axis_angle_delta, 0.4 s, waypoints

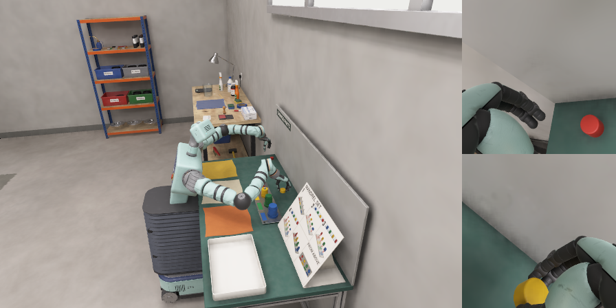R 637 -218 91, 1 0 -100, 99 -15 1, 26, tips 12 19 104, 17 56 106, 3 59 105. L 668 351 94, 0 0 -100, -70 -72 0, 48, tips 13 -9 105, 17 -70 105, 4 -70 105. Base. Camera 189 -1733 1131, 8 89 -45, 99 -12 -4

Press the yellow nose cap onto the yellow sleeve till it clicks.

right position: -4.1 2.8 1.9; rotation: 0.07 0.01 1.00 6.0; gripper: 1.2; thumb: 0.3 2.8 -0.9; index: 0.0 -1.9 -0.7; middle: 0.1 -0.9 -0.3
left position: 0.0 0.0 0.0; rotation: -1.00 -0.07 -0.07 0.1; gripper: 4.9; thumb: 0.0 0.0 0.0; index: 0.0 0.0 0.0
base: 0.0 0.0 0.0
